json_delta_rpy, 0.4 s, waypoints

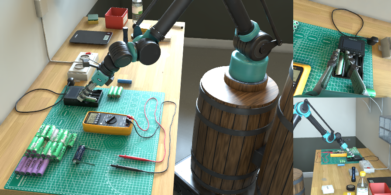R 474 682 50, 45 45 -77, 71 -71 1, 17. Camera -574 1185 813, 65 -52 -56, -62 -79 1

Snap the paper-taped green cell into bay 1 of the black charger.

{"arm": {"position": {"x": -2.7, "y": -2.6, "z": -4.5}, "rotation": {"roll": -2.0, "pitch": 2.2, "yaw": -0.2}, "grip": 0.00}}
